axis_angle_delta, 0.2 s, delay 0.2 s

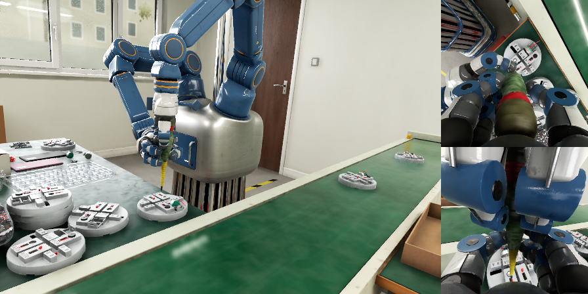R 465 282 139, 34 94 -10, 94 -33 5, 14, tips 0 -19 115, 15 20 117, -15 15 117. L 471 287 187, 0 -1 -100, 61 80 0, 19, tips 0 25 116, 18 -22 117, -17 -11 116. Camera 929 907 360, -71 -66 -24, -69 72 8

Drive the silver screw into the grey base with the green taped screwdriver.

right position: 0.0 0.0 0.1; rotation: -0.94 -0.13 -0.30 0.1; gripper: 0.0; thumb: 0.0 1.4 -0.8; index: 0.0 -1.4 -0.7; middle: 0.1 -1.5 -1.0
left position: 0.0 0.0 -0.1; rotation: 0.94 -0.34 0.06 0.2; gripper: 3.4; thumb: 0.0 0.7 0.0; index: -0.2 -0.8 0.0; middle: 0.1 -1.4 0.1
